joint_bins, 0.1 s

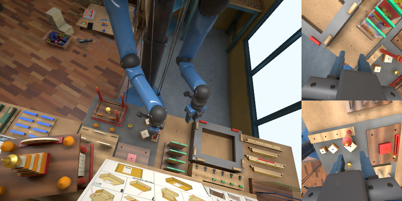R joints -38 31 69 2 -98 -51, 504 127 995, 1 4 -100, 100 -1 0, 39. L joints 16 -8 127 -4 -105 13, 403 323 1034, 22 13 -97, 50 -86 0, 35. Torso joints 829. Base. Camera 764 65 1822, -47 1 -89, -22 97 13

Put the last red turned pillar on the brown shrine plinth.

124 132 120 126 131 132 106 128 128 128 128 128 128 94 128 128 128 128
